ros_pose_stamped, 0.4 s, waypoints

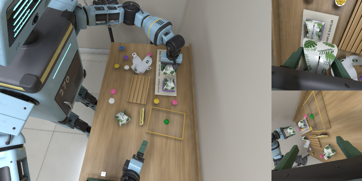R 472 -242 988, 18 80 -57, -12 -56 -82, 100. L 553 259 945, 0 -1 -100, -100 -3 0, 70. Base. Camera 482 -328 1735, -11 46 -88, 98 18 -3
right_pose: {position: {x: 0.4717, y: -0.2417, z: 0.9877}, orientation: {x: -0.882, y: 0.094, z: -0.054, w: 0.458}}
right_gripper: {position: 0.1002}
left_pose: {position: {x: 0.5531, y: 0.2591, z: 0.9446}, orientation: {x: 0.716, y: -0.698, z: 0.004, w: 0.002}}
left_gripper: {position: 0.0699}
base: {forward: 0.0000, left: 0.0000, turn_left: 0.000}

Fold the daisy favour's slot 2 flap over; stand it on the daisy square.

right_pose: {position: {x: 0.4719, y: -0.2415, z: 0.9875}, orientation: {x: -0.882, y: 0.094, z: -0.053, w: 0.458}}
left_pose: {position: {x: 0.5616, y: 0.3176, z: 0.8967}, orientation: {x: 0.733, y: -0.680, z: 0.002, w: 0.000}}
left_gripper: {position: 0.0675}
base: {forward: 0.0001, left: -0.0001, turn_left: 0.000}
